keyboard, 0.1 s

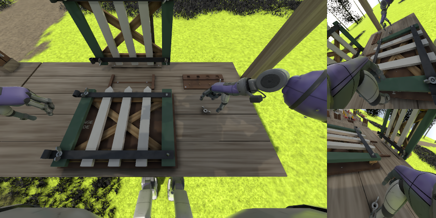R 218 432 275, -17 97 -17, -70 0 71, 51, tips 15 2 124, 14 92 126, 6 44 74, -10 40 66. L -429 339 173, 0 100 0, -87 0 -50, 36, tips 15 -21 124, 24 -72 126, 6 -72 125, -10 -40 66. Base. Head 0 60. Camera 1330, 0 87 50, 100 0 0

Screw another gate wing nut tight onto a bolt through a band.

R> r2 i2 l2 x1
